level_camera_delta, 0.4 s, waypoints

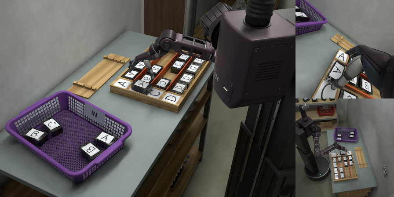R -25 795 1203, -9 99 -11, -86 -3 50, 81, tips 13 -16 101, 17 92 103, 4 95 103, -11 95 100, -23 91 84. Base. Camera 924, 0 61 79, 100 -1 0

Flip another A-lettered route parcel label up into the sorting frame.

R500509500t500500500i500503498m500500500r500500500l500502498 B500500500
